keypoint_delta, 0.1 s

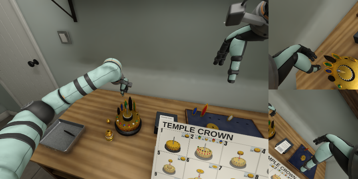R 227 138 270, 0 100 0, 26 0 97, 81, tips 13 -10 103, 18 89 104, 3 90 105. L -65 379 496, -6 100 0, -28 -1 -96, 22, tips 13 -22 105, 20 -56 105, 5 -57 106. Base. Head 15 31. Camera 599, -1 59 81, 100 2 0

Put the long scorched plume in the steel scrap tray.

R501500500500500499500500499 L521507510512500496512499505t499499500i500500500m500500500
